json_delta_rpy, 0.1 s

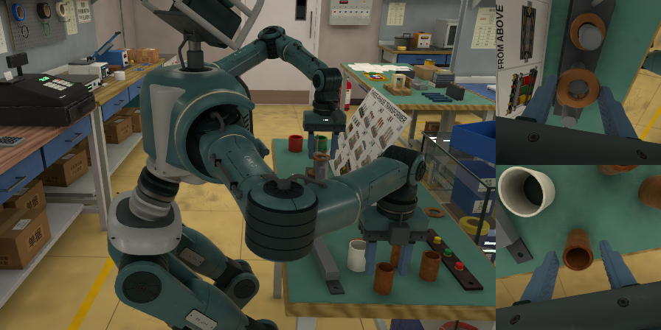R 326 -393 51, 0 0 -100, 97 -26 0, 51. L 379 49 115, 0 -1 -100, -97 26 0, 50. Base. Camera -86 -971 525, 22 90 -37, 97 -24 0

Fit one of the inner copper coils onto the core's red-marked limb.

{"right": {"position": {"x": 0.3, "y": 0.0, "z": -0.4}, "grip": 0.27}, "left": {"position": {"x": -0.3, "y": 0.2, "z": -8.6}, "grip": 0.42}}
